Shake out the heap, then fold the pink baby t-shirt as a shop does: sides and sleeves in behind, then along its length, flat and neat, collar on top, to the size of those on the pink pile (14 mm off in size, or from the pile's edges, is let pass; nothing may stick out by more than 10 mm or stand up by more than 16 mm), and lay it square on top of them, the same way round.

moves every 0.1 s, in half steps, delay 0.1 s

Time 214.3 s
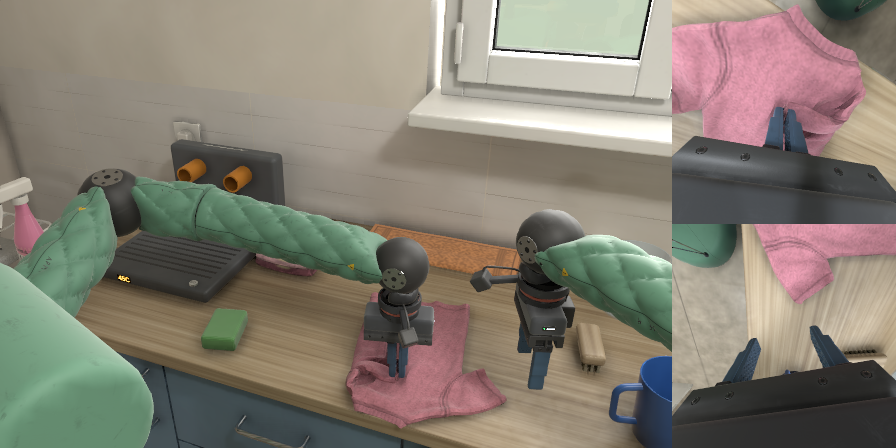C528 R569662436500600500507500600070e618603319 L522685460500600500401500516005e400616491

R486504505500514500505 L487468501
R476508509500522500500 L476454503
R467510511501526499503 L466452504e475480499
R457512515501518499500e490486545 L456456508
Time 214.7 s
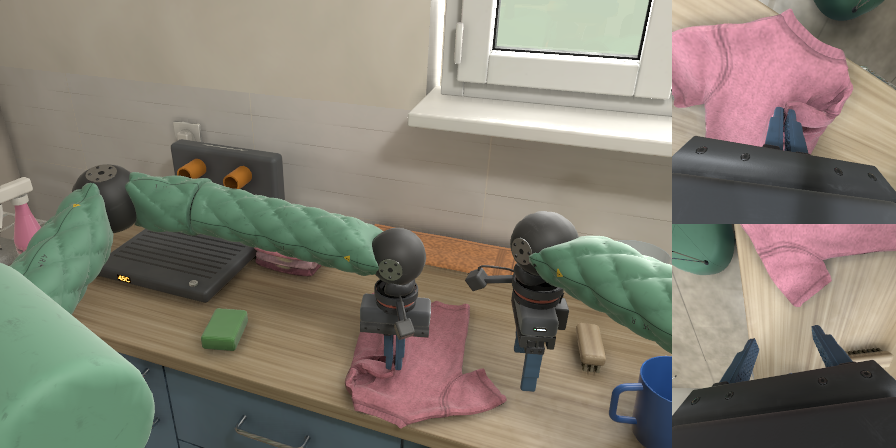C528 R567663437500600500517500599075e618602322 L520680461500600500401500516005e397613491

R450514519e488486555 L446462509
R444516522e488488558 L437474512
R440520523e486490562 L436482513
R435520524500500500500 L436490513500504500500
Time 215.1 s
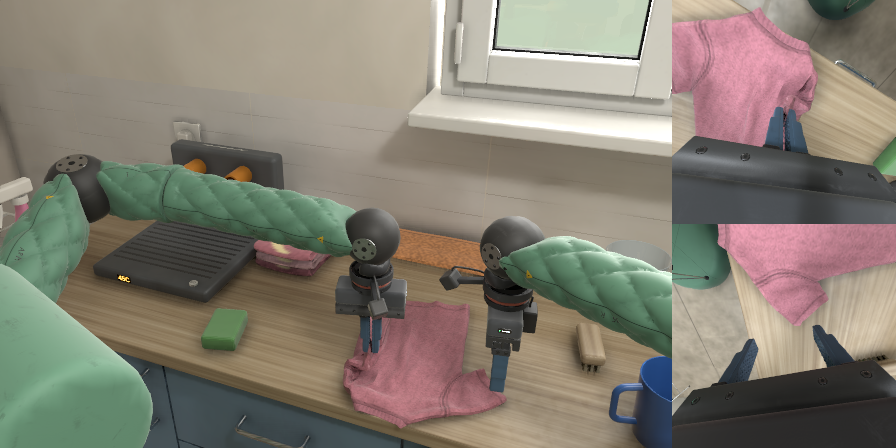C528 R557667441501600500525500597077e616599330 L509673463500600500401500516005e386609491

R438520524500500500503 L437500512500508500500
R437522526 L436510513500510500500
R437522526e480494570 L439516513499510501500
R444528522e480496564 L443522512499512501500
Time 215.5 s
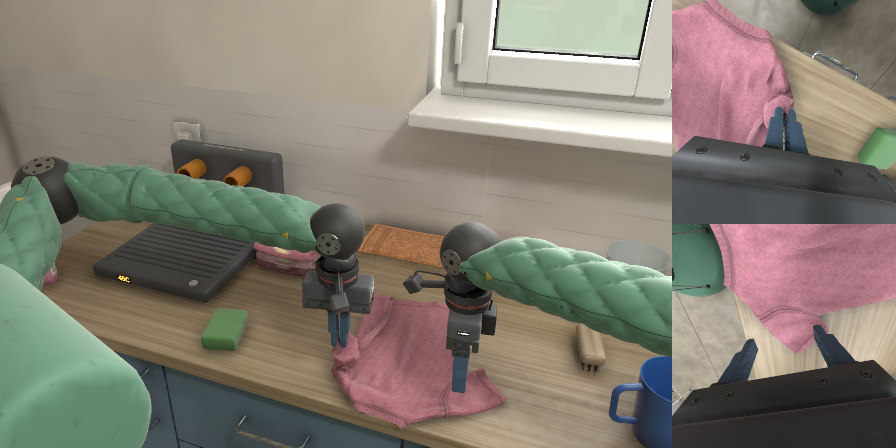C528 R544672447501600500525500597081e612597342 L496673466501600500402501521005e372611492

R457532515 L450524511500512500500
R473542509 L459526508500512500500
R486548505 L470524506500510500500
R493548501 L481520504501508501500
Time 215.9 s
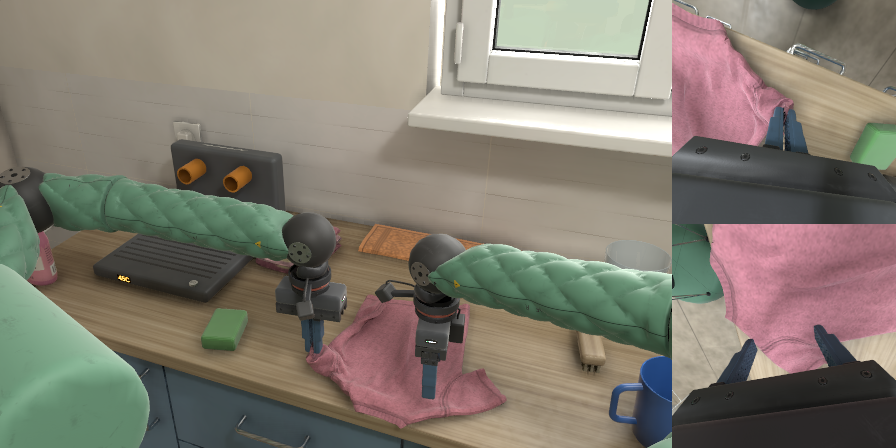C528 R535679450501600500525500597080e609597352 L486678469501600500404501529005e362615492

R496538498 L487514504
R499518499500500500500 L493506501500502500500e499506501
R497504497500500500497 L496502498
R497502497500500500509
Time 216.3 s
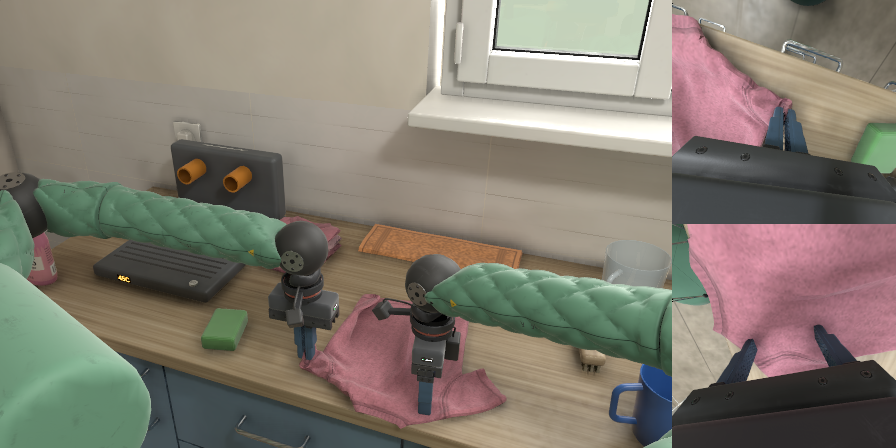C528 R534687451500600500525500597081e610600355 L483682469500600500406500533005e359617492

R499502499
hold
hold
hold
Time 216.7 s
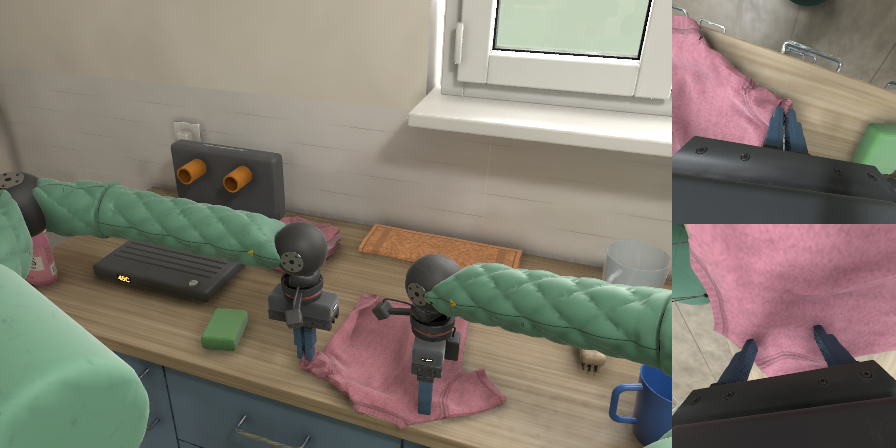C528 R534687451500600500525500597079e610600355 L483682469500600500406500533005e359617492

hold
hold
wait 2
L494498500
L489500500500502500500
